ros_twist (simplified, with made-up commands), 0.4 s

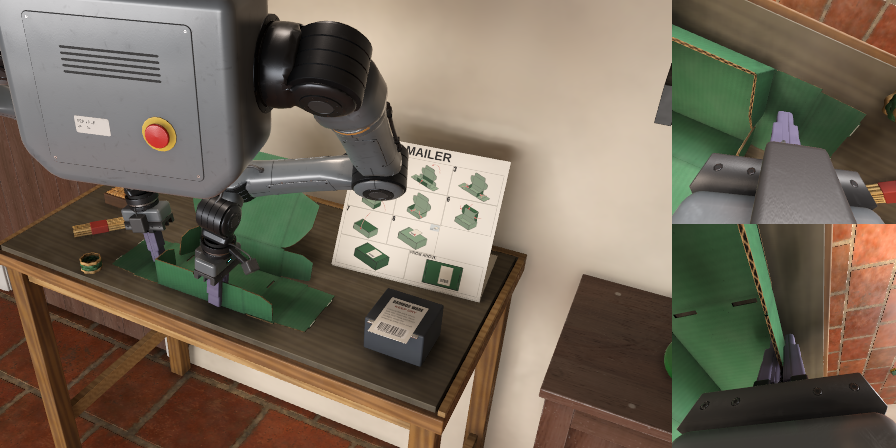R 235 33 36, 4 10 -99, -97 23 -2, 7. L 333 211 48, -3 -17 -98, 5 98 -17, 0. Base. Camera -844 -468 927, 83 19 -52, 24 -97 2

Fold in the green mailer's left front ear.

right_twist: {linear: {x: 0.000, y: 0.000, z: 0.000}, angular: {x: 0.00, y: 0.00, z: 0.00}}
right_gripper: {position: 0.001}
left_twist: {linear: {x: 0.010, y: 0.003, z: 0.040}, angular: {x: 0.04, y: 0.07, z: 0.47}}
left_gripper: {position: 0.040}
cmd_vel: {linear: {x: 0.000, y: 0.000}, angular: {z: 0.000}}
